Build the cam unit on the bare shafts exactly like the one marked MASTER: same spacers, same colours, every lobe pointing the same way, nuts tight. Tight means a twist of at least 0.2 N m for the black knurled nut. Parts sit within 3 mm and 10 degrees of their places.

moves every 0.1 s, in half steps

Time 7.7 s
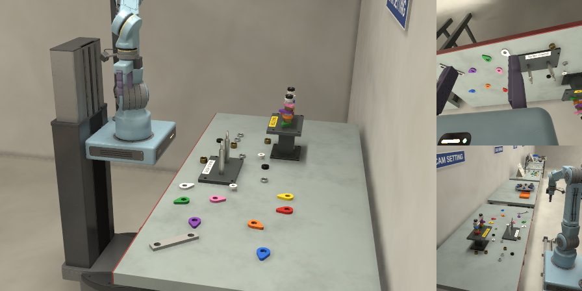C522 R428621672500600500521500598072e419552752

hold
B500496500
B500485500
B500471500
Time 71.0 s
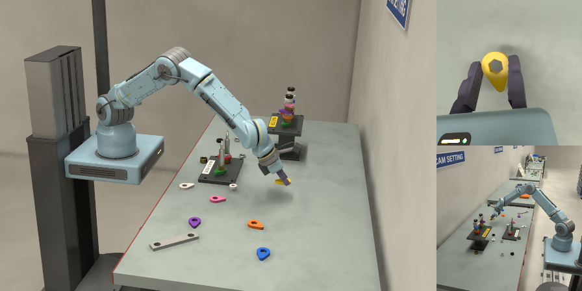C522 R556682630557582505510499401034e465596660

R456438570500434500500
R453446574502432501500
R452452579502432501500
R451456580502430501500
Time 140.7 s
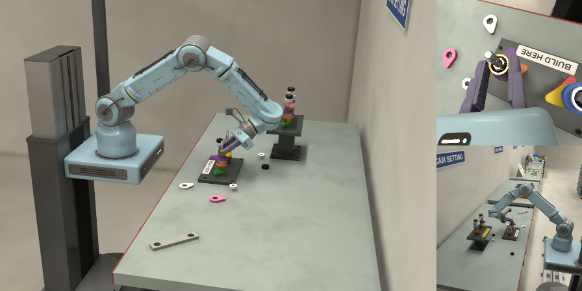C522 R504672669419551472468500595025e482594687

R500508500
hold
R502502501
hold
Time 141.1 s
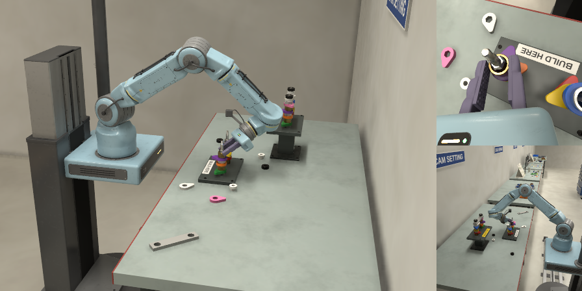C522 R504673669419552472468500595025e482595686

hold
hold
R500500500500500500511
hold
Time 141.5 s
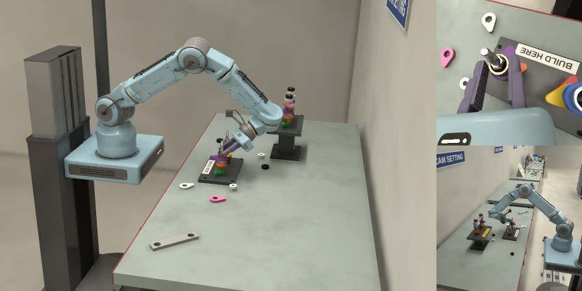C522 R504674669419551473468500595032e482595686

hold
hold
R500492500
R499474504
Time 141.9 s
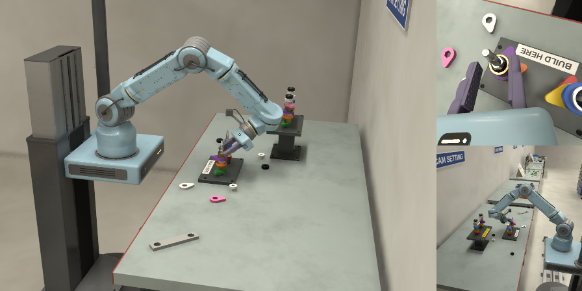C522 R504672669419551473468500595036e482594686

R498448506
R498424503501498498500
R489424494503498492514
R475444484505498484500
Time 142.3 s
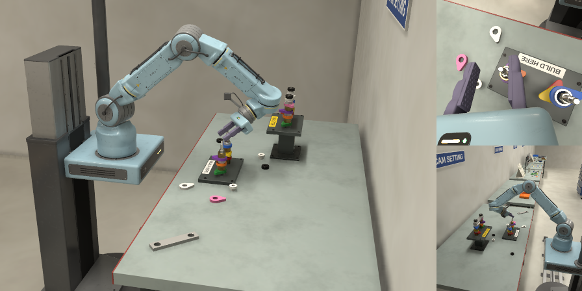C522 R502658669421555472467500594045e476585690

R453480470508498476500
R434514459514498468500e410450451
R427538454516496462500e402454448
R429552455515496459500e403460456
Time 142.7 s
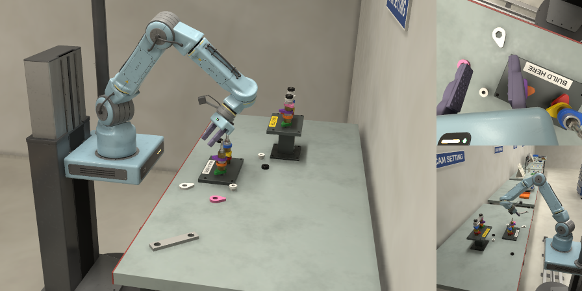C522 R488662660439576477464499593050e457574682

R436562463516496457500
R440568463516496457500
R449570468514496461500
R462568474513496465500
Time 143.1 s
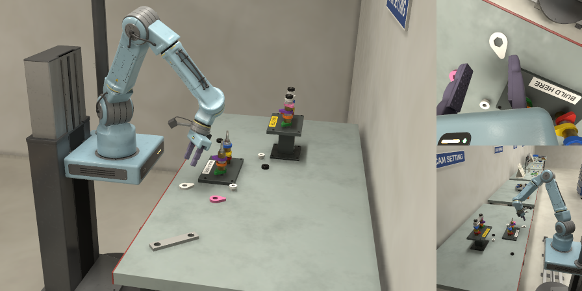C522 R475676653464592486462499592050e440569674

R476558482510498473500
R486548489507498480500
R495532496504498488500
R498514499
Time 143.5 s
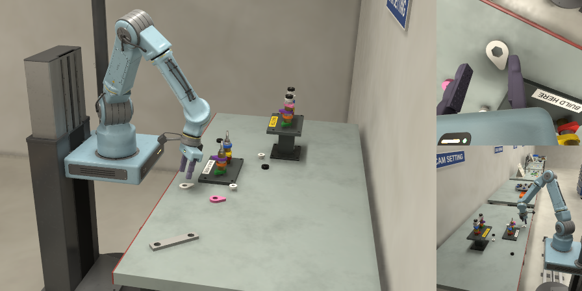C522 R473685651477597490461500592050e436571668

hold
hold
hold
R501518498
R501536498e515522476
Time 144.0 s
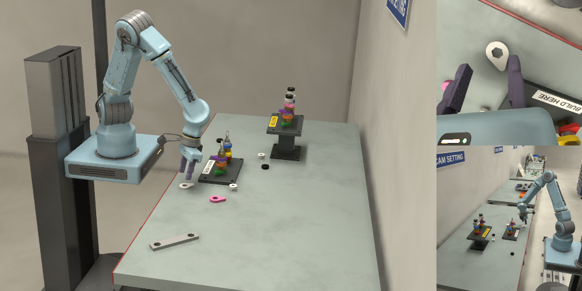C522 R473687651477597490461500592050e436572667

R501542498e517526473
R500538500
R501528498
R502518497
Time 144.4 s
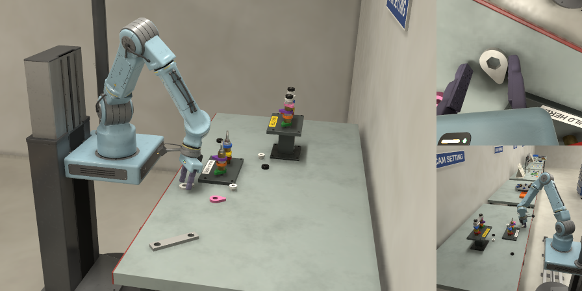C522 R473695651476597490461500592050e440577663

R501510496
R501506498500500500477
R501502498
hold
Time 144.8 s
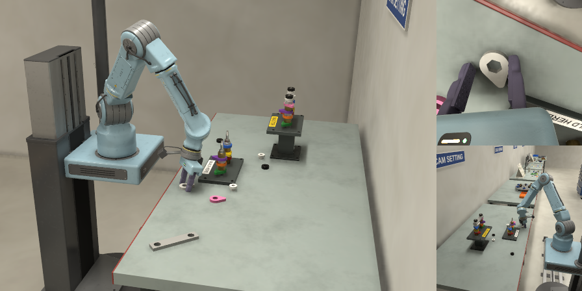C522 R473697650476597490461500592041e441578662

R501500498
hold
hold
hold
R500500500500500500490
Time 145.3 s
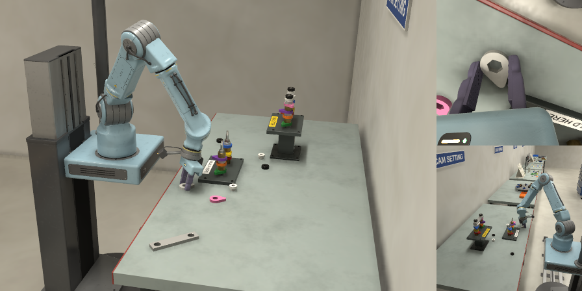C522 R473697650476597490461500592034e441578661

hold
hold
R500474500
R502446501500504500500
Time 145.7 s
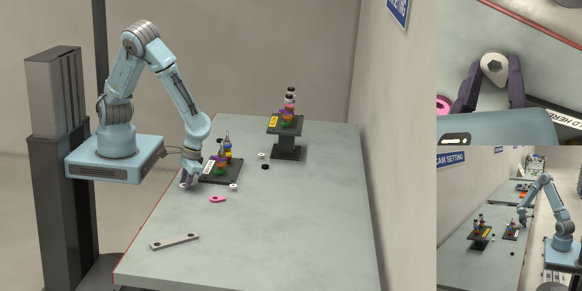C522 R473695650476597490461500592034e440577663

R507436510500528500500
R519442519500550500500
R530446527500560500500
R533452532502564501500e501488518
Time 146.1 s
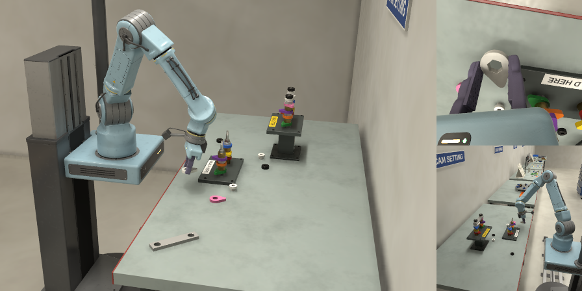C522 R477681653475597497491500600034e437571669

R535458533502564501500e502492514
R536462532500564500500
R536464532500564500500
R536468532501562498500
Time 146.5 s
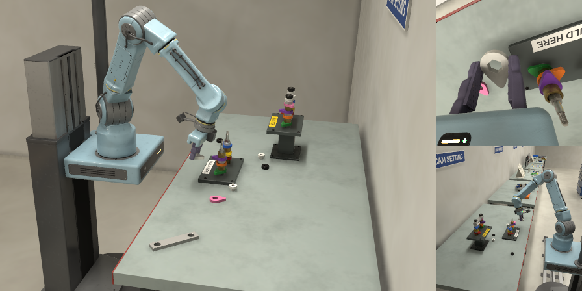C522 R485672660476597510540500592034e438569674

R536472532501564498500
R536472532500564500500
R535472530502562501500
R535472530502564501500
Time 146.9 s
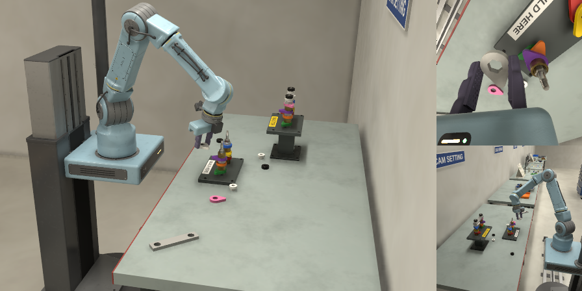C522 R493666667484597520578500562034e439567678

R533476529500562500500e499490519
R535476530498564499500e496490519
R535476530501564498500e498488526
R535478530501564498500e500488530
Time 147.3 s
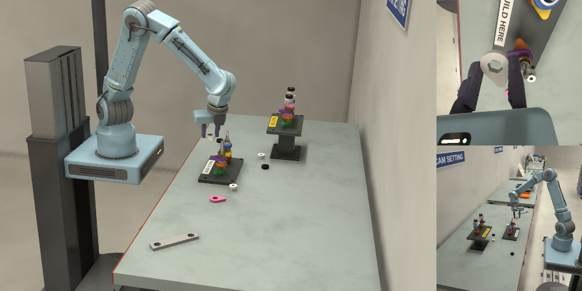C522 R500661674495597525598500518034e439564683

R533480532500562500500
R534482535500564500500
R537484537500564500500
R536490536500562500500
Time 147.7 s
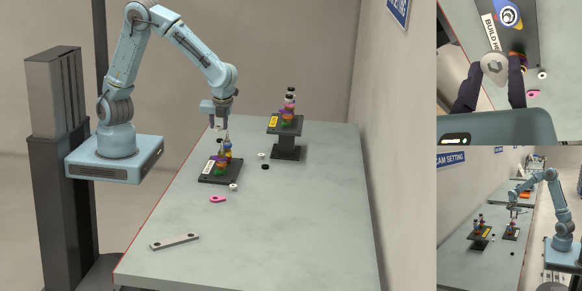C522 R508657681507597524596500471034e440562691

R534500535500558500500
R527510530501548498500
R516518519501538498500
R507520508500526500500
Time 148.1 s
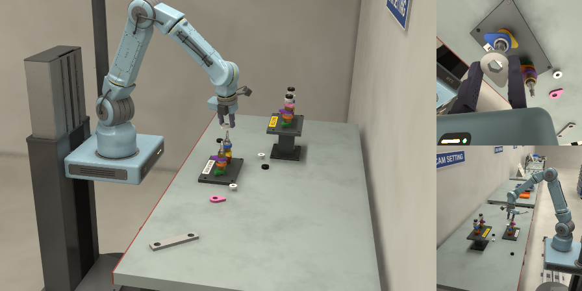C522 R514658688516597520578500438034e442561696

R502512501500512500500
hold
hold
hold
